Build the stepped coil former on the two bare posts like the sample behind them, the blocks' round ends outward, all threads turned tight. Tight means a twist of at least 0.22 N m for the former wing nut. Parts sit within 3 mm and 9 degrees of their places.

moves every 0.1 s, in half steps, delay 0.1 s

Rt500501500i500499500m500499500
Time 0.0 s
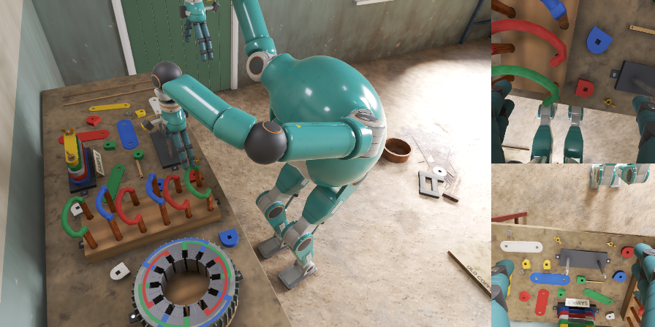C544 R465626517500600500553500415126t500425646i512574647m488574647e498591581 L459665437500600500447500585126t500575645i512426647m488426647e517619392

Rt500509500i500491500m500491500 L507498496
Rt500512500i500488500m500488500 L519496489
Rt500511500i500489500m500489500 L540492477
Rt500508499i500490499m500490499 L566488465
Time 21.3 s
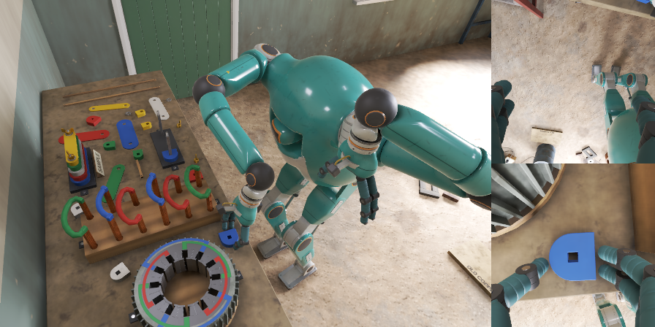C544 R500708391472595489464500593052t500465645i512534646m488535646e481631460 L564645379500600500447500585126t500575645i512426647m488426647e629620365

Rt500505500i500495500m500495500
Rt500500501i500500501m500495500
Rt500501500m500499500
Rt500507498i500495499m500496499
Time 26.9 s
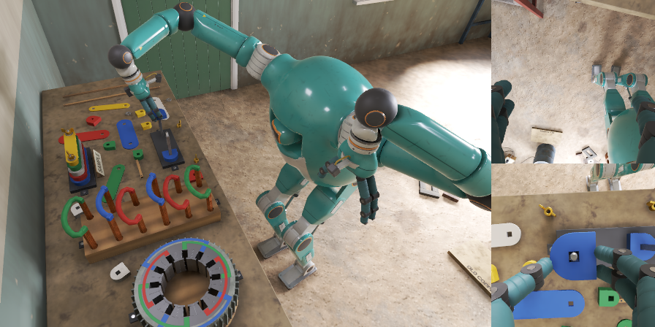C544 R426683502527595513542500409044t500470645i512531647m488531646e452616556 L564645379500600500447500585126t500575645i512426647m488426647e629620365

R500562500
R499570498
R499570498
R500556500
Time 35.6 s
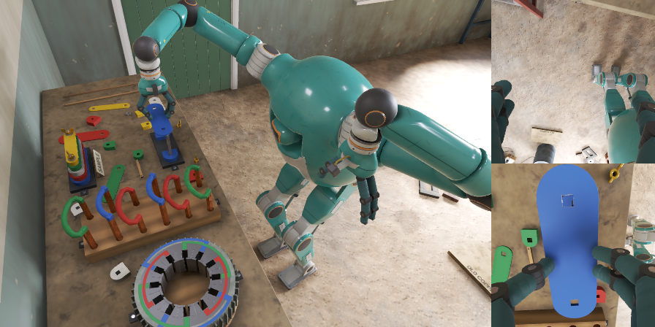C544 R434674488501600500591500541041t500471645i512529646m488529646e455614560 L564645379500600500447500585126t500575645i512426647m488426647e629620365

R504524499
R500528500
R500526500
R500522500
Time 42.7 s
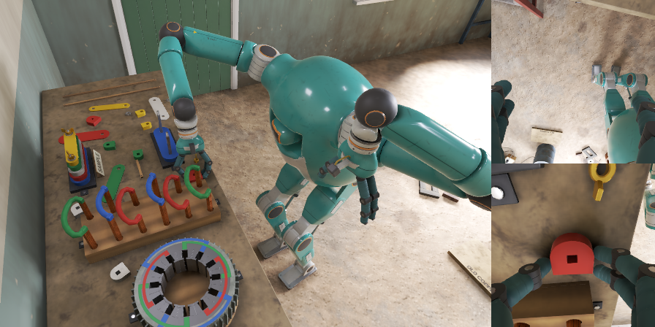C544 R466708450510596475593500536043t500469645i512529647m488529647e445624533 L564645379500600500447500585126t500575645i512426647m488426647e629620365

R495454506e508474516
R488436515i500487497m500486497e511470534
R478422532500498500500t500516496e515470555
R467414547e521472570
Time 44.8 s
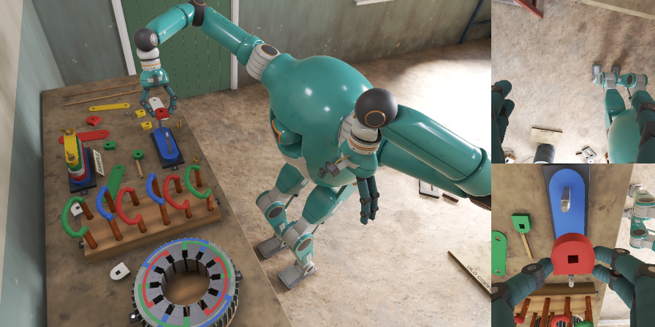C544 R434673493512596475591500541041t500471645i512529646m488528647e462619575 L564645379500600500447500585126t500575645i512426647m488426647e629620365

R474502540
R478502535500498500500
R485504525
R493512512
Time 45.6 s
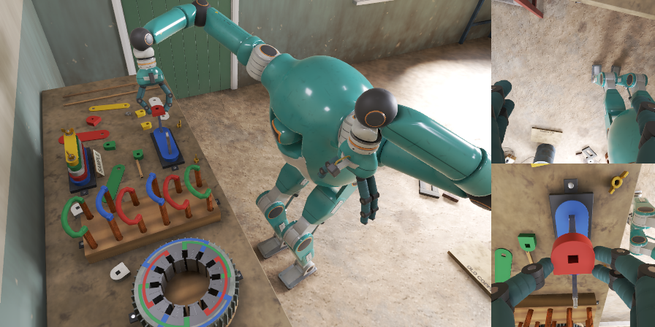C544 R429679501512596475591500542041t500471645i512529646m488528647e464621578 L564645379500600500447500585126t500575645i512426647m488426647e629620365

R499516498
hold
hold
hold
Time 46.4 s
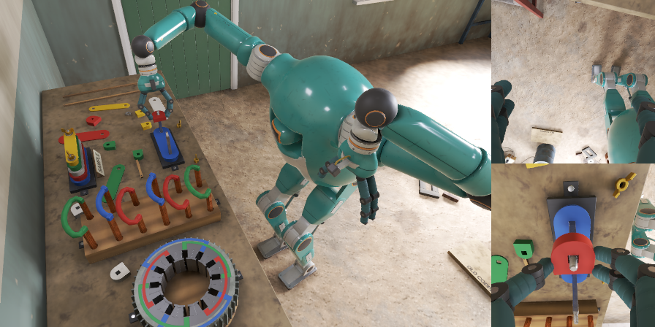C544 R429685501512596475591500542041t500471645i512529646m488528647e463623578 L564645379500600500447500585126t500575645i512426647m488426647e629620365

R500564500e493506493
R499550498e493498490
R499534498e496498493
R500522500e497506499
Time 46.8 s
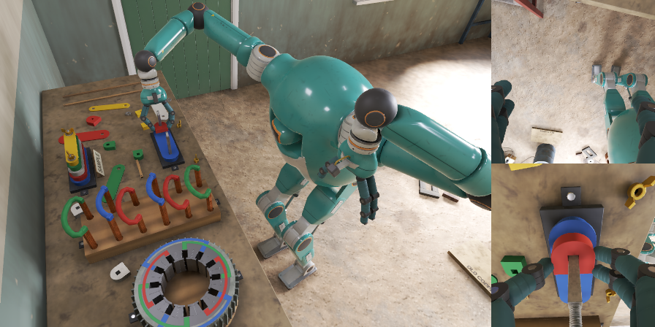C544 R429698501512596475591499542041t500471645i512529646m488529647e462623576 L564645379500600500447500585126t500575645i512426647m488426647e629620365

R500512500e498506501
hold
hold
Rt500512497i500490498m500489498
R499498498t500504499i500497499m500496499
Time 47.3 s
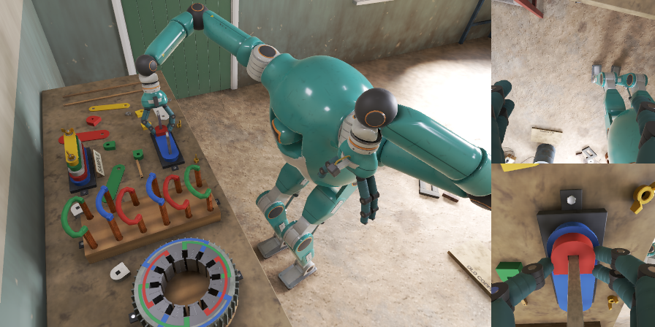C544 R429700501512596475591500542042t500470645i512530646m488529647e461624577 L564645379500600500447500585126t500575645i512426647m488426647e629620365

Rt500499500i500501500m500501500
Rt500498500i500502500m500502500
Rt500497500i500503500m500503500
R500498500t500496500i500504500m500504500
R500490500t500495500i500505500m500505500
R501478502i500503500
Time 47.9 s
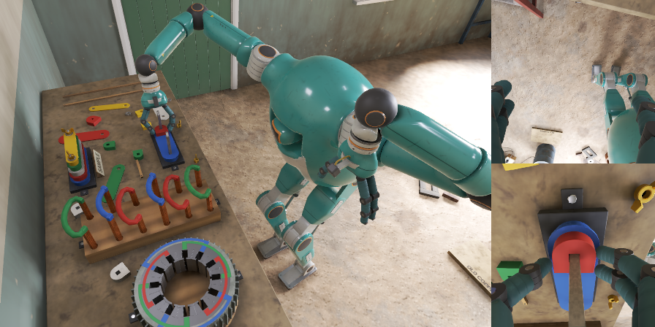C544 R429699501512596475591500542049t500467645i512533646m488533647e461624577 L564645379500600500447500585126t500575645i512426647m488426647e629620365

R501454502m500502500
R501434502
R500414500
R500402500
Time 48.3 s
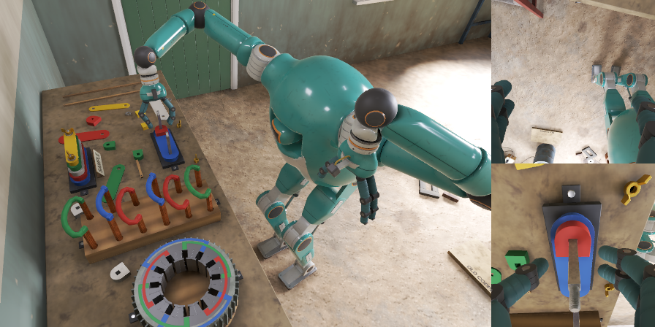C544 R429688501512596475591500542054t500464645i512535646m488535647e463622578 L564645379500600500447500585126t500575645i512426647m488426647e629620365

R501406502
R501422502
R500448500
R500470500
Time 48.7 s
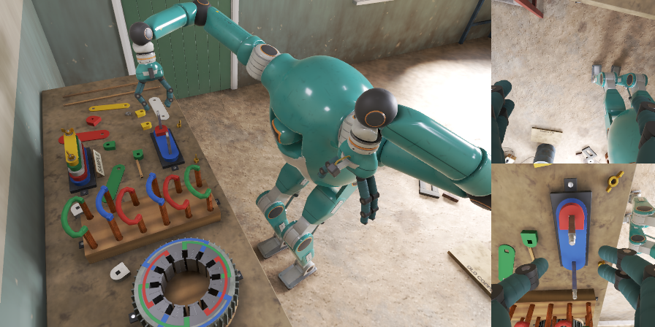C544 R429669501512596475591500542055t500464645i512535646m488535647e464620578 L564645379500600500447500585126t500575645i512426647m488426647e629620365

R500486500
hold
R500500500
hold
B501500500
B510500502
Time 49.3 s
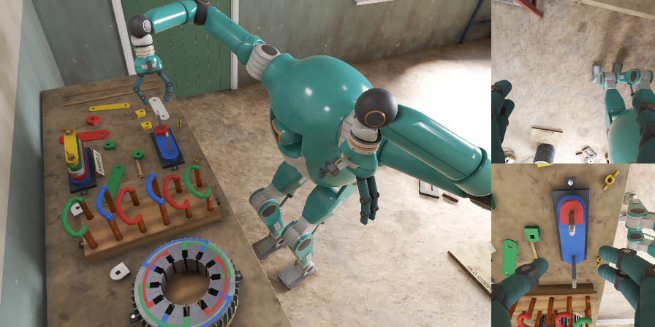C544 R429667501512596475591500542055t500464645i512535646m488535647e464619577 L564645379500600500447500585126t500575645i512426647m488426647e629620365

B524501506
B539502509
B548503511
B548503511
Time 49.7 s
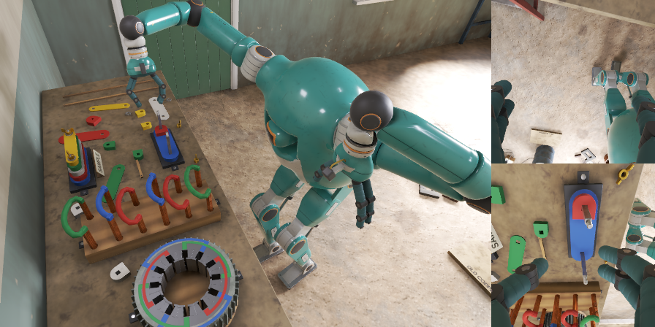C544 R420667492512596475590500544055t500464645i512535646m488535647e450619567 L556645373500600500446500584126t500575645i512426647m488426647e620620358

B539502509
B523501505
hold
hold
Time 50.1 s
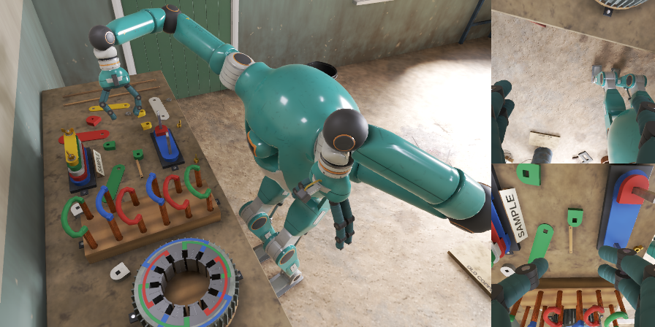C544 R407667479513596476589499546055t500464645i512535646m488535647e439619557 L546645363501600500444500583126t500575645i512426647m488426647e613620352

hold
hold
hold
hold
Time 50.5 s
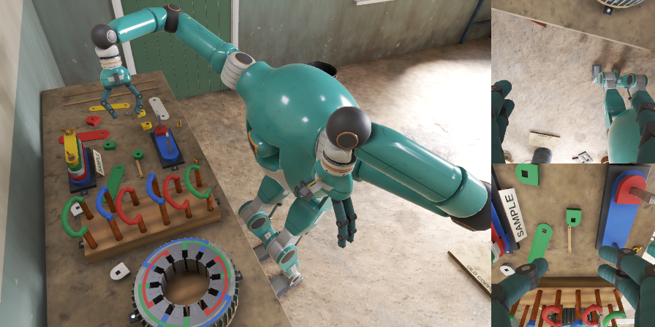C544 R408667480513596476589500546055t500464645i512535646m488535647e440619558 L548645364500600500444500583126t500575645i512426647m488426647e613620352

hold
R493504507500502500500t500497500i500503500m500503500
R480512516501506502500
R461522531504512502500
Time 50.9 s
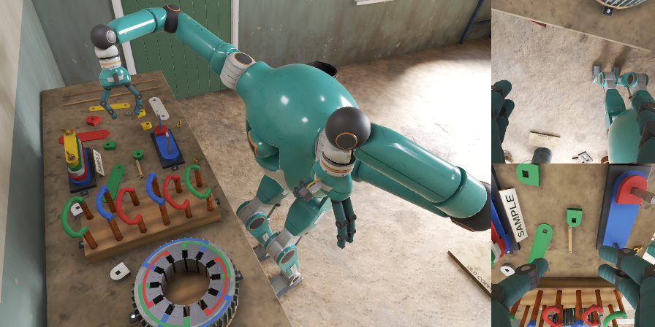C544 R407667481512596476589500545057t500463645i512536646m488536647e440620559 L548645364500600500444500583126t500575645i512426647m488426647e613620352

R445530544507518503500
R430540557509526503500
R420546564509534503500
R416548569512540504500
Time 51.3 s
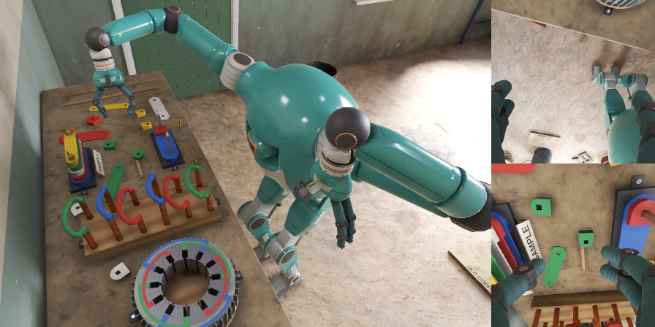C544 R394675492507598479595499530060t500461645i512538646m488538647e440622560 L548645364500600500444500583126t500575645i512426647m488426647e613620352

R418546568515540504500
R417546566516542502500
R417548566516542502500
R415550567514542500500e472508463
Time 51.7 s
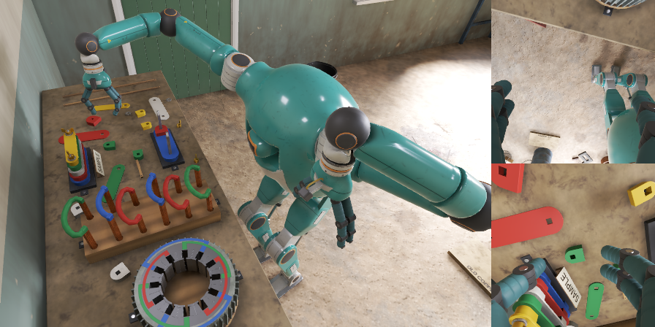C544 R376685507501599489600499500060t500461645i512538646m488538647e436624556 L548645364500600500444500583126t500575645i512426647m488426647e613620352

R419546565514538500500
R424540559512530499500
R437538550509522499500
R453526537506514501500
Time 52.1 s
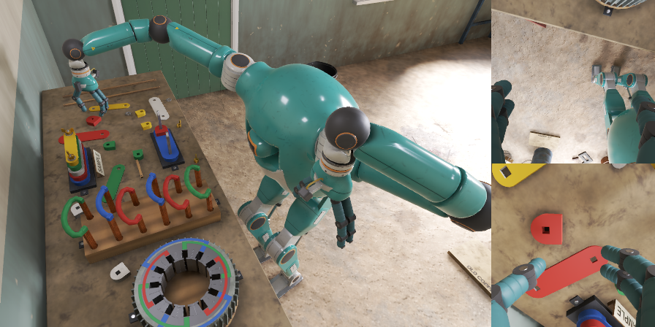C544 R360695521500600498597499475060t500461645i512538646m488538647e429628545 L548645364500600500444500583126t500575645i512426647m488426647e613620352

R471516522503508501500
R487506509
hold
hold
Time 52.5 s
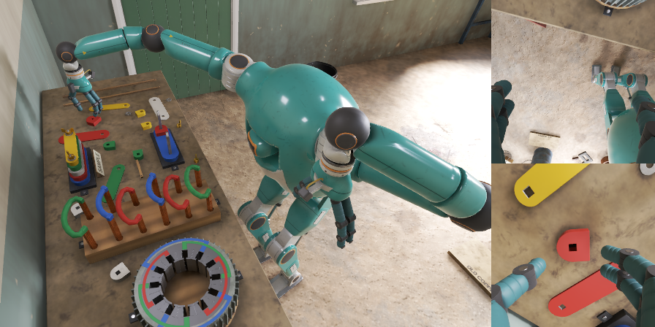C544 R354698525500600500595500469060t500461645i512538646m488538647e427631541 L548645364500600500444500583126t500575645i512426647m488426647e613620352

hold
R501512502
R502526503
R503536505500498500500
R502538503
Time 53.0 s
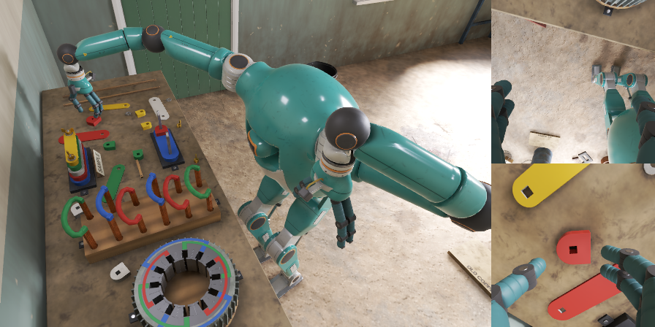C544 R355701526500600500595500470060t500461645i512538646m488538647e427632542 L548645364500600500444500583126t500575645i512426647m488426647e613620352

R501534502
R500528500
R500516500
hold
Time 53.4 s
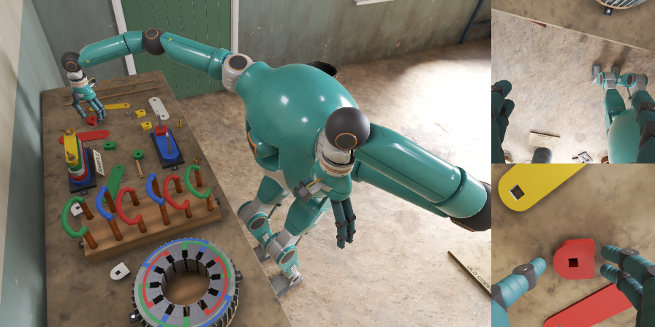C544 R355708526500600500596500470060t500461645i512538646m488538647e427634542 L548645364500600500444500583126t500575645i512426647m488426647e613620352

hold
hold
R500500500t500505500i500495500m500495500
R500502500
Rt500505500i500495500m500495500
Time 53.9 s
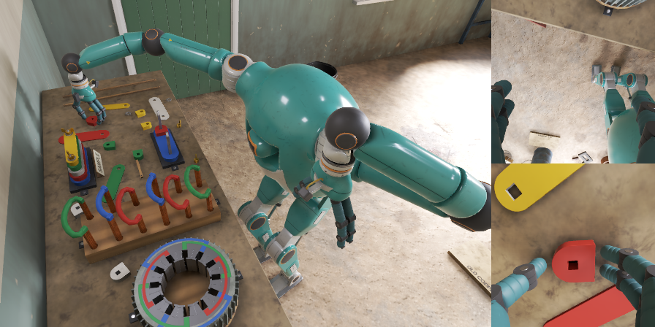C544 R355708526500600500596500470054t500464645i512535646m488535647e427634542 L548645364500600500444500583126t500575645i512426647m488426647e613620352

Rt500505500i500495500m500495500
Rt500505500i500495500m500495500
Rt500505500i500495500m500495500
Rt500501500i500495500m500494500
Rt500504499i500498499m500497499
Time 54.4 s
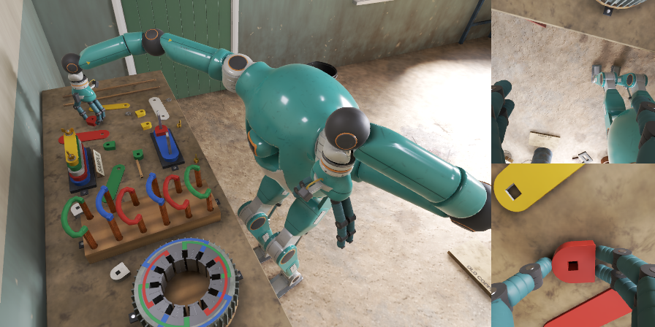C544 R355708526500600500596500470044t500469646i512530647m488530647e427634542 L548645364500600500444500583126t500575645i512426647m488426647e613620352

Rt500510497i500494498m500493498
R500498500t500517495i500490497m500489497
R500488500t500517496i500489498m500488497
R502474499t500517496i500488498m500487497
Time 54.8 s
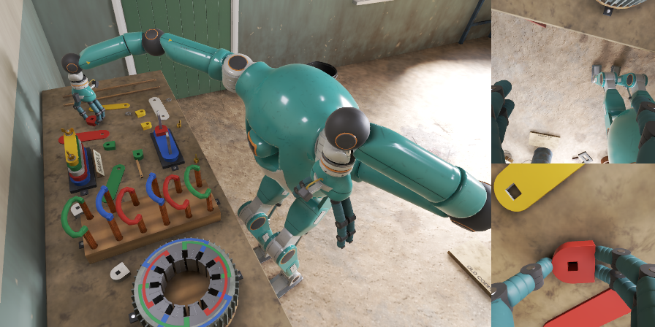C544 R355707526500600500596500471042t500470645i512529646m488529647e427634542 L547645364500600500444500583126t500575645i512426647m488426647e613620352

R513458494500496500500
R530448487500488500500
R557448473501470502500
R582454461500452500500
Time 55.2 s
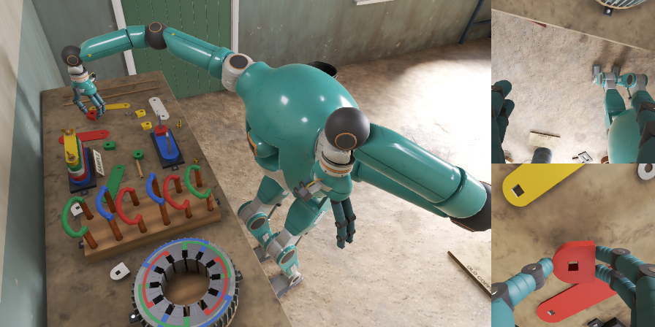C544 R361698523500600500598500481042t500471645i512529646m488529647e431628549 L547645364500600500444500583126t500575645i512426647m488426647e613620352

R597456454500436500500
R599458454500424500500
R595458455500418500500
R590462458499416498500
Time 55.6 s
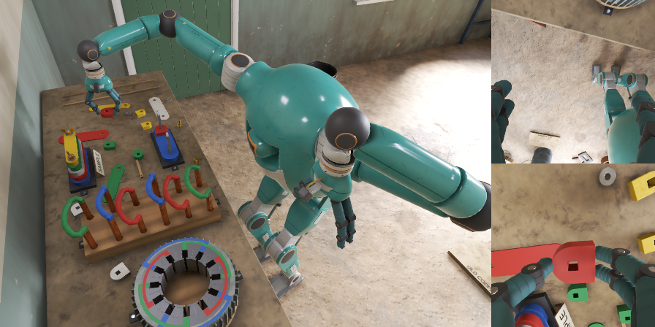C544 R382688513499600500594501533042t500471645i512529646m488529647e440624561 L548645364500600500444500583126t500575645i512426647m488426647e613620352

R587464458499416498500
R584464460502416499500
R584464460502416499500
R584464460499416498500
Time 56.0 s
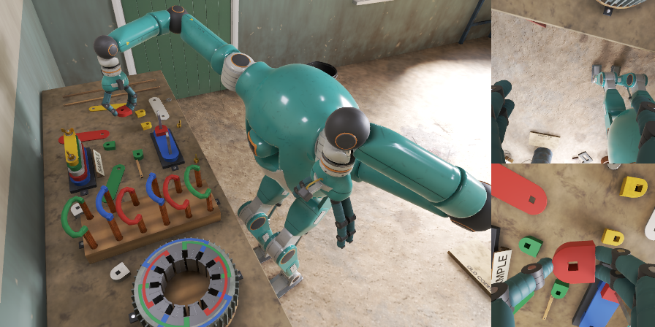C544 R400680504499600500557500582042t500471645i512529646m488529647e444622565 L548645364500600500444500583126t500575645i512426647m488426647e613620352

R586466459499418498500
R591470455502418499500
R596478452502420499500
R602486450499422498500
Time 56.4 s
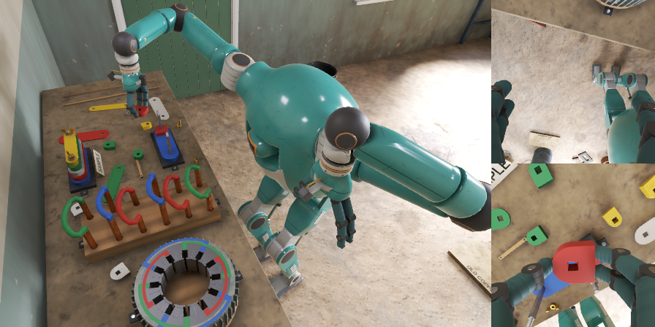C544 R420674494499600500499500600042t500471645i512529646m488529647e445621565 L548645364500600500444500583126t500575645i512426647m488426647e613620352

R595494455499436498500
R584500460500450500500e484488477
R560502471501470497500e487486477
R535502481501484497500
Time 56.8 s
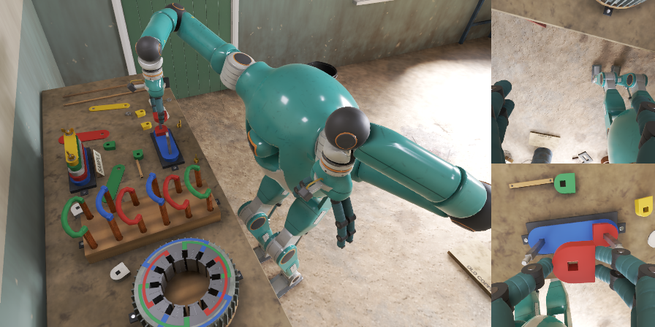C544 R437673486500600500461500592042t500471645i512529646m488529647e442619560 L548645364500600500444500583126t500575645i512426647m488426647e613620352

R516502492
hold
hold
hold
R502500489
